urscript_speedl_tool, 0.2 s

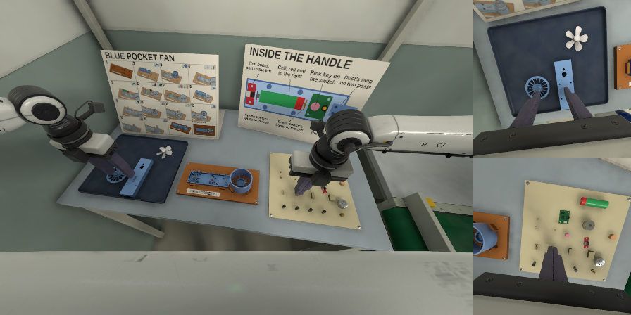R 197 464 200, 0 100 0, 99 0 -14, 0. L -383 451 258, 0 100 0, 99 0 -15, 62. Base. Head 0 55. Camera 496, 0 82 57, 100 0 0

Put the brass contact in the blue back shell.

speedl(in_tool([0.004, -0.075, -0.083, 0.00, 0.00, 0.00]), a=5) # right
rq_move(255) # right
speedl(in_tool([0.000, 0.000, 0.000, 0.00, 0.00, 0.00]), a=5) # left
rq_move(132) # left
set_base([0.000, 0.000, 0.00])
set_head([0.00, 0.00])
